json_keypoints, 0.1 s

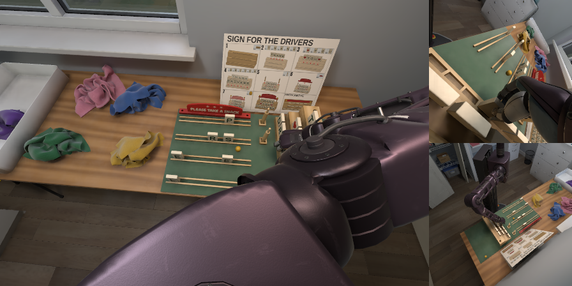R 181 -392 81, 4 -24 -97, 60 78 -17, 8, tips 12 31 104, 18 51 104, 4 52 103, -8 34 55, -18 33 50. Base. Head -32 64. Camera 101 -36 655, 37 -23 -90, -53 -85 0
{"arm": {"points": [176.2, -363.4, 197.4, 172.8, -403.3, 83.4, 189.7, -381.4, 78.6], "thumb": [12.1, 30.9, 104.3], "index": [18.1, 51.5, 103.5], "middle": [3.8, 51.6, 102.8], "ring": [-8.1, 34.1, 55.2], "little": [-17.7, 32.9, 49.7]}, "base": [0.0, 0.0, 0.000], "head": [-0.559, 1.116]}

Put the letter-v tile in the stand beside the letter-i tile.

{"arm": {"points": [175.0, -377.0, 191.6, 174.8, -405.6, 74.6, 186.8, -389.8, 72.5], "thumb": [12.6, 38.2, 101.4], "index": [17.9, 48.4, 102.6], "middle": [3.3, 48.6, 101.7], "little": [-17.2, 32.9, 49.2]}}
